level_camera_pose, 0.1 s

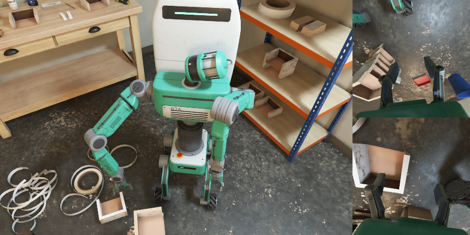R -390 1678 909, 0 100 1, 95 -1 32, 103. L 194 1331 735, -2 99 -16, 99 0 -13, 59. Base. Camera 1832, -1 72 69, 100 1 0
R402920477500600501595499532103 L549833434498599484599500487059 B500500500

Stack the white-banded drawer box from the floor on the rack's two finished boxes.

R401922478500600500595500533100 L548834433498599483599500487059
